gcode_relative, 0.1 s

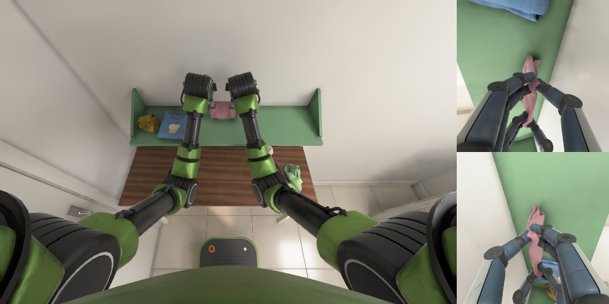R 689 -23 1291, 29 9 -95, -96 5 -29, 0, tips 0 -7 145, 12 4 148, -12 6 147. L 689 78 1290, 29 -9 -95, 96 4 28, 0, tips 0 8 146, 12 -3 146, -12 -4 147. Base. Camera 105 0 1831, 52 0 -85, 0 -100 0

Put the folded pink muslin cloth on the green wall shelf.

T1 G91 G1 X-3.8 Y-0.1 Z-3.0 A0.0 B-0.6 C0.0 S0.0
T2 G91 G1 X-3.9 Y0.4 Z-2.4 A0.0 B-0.4 C0.2 S0.1
